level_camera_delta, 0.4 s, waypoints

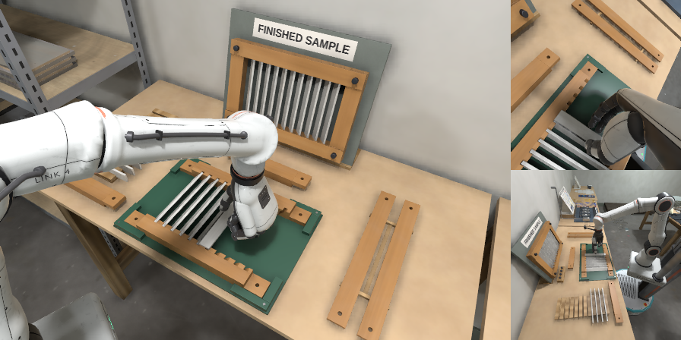R -58 676 517, -56 76 32, 66 65 -38, 24, tips 21 44 177, 33 89 178, 9 89 178, -14 57 94, -31 56 84. Base. Camera 736, 0 71 70, 100 0 0

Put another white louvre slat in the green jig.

R495501503500500500500t500500500i500500500m500500500r500500500l500500500 B500500500
